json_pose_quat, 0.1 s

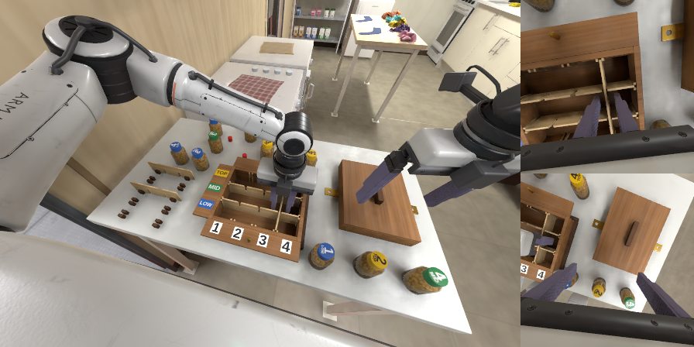R 397 -199 188, 11 2 -99, 21 -98 0, 128. L 402 26 40, 0 0 -100, -1 -100 0, 30. Base. Head 15 51. Camera 143 20 500, 61 16 -78, 26 -97 0
{"right": {"position": [0.397, -0.199, 0.188], "rotation": [0.005, -0.993, -0.103, -0.054], "gripper": 0.128}, "left": {"position": [0.402, 0.026, 0.040], "rotation": [0.000, -1.000, 0.003, 0.001], "gripper": 0.030}, "base": [0.000, 0.000, 0.000], "head": [0.260, 0.892]}

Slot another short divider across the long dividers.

{"right": {"position": [0.398, -0.199, 0.188]}, "left": {"position": [0.402, 0.026, 0.067], "rotation": [0.000, -1.000, 0.007, 0.001]}, "head": [0.259, 0.891]}
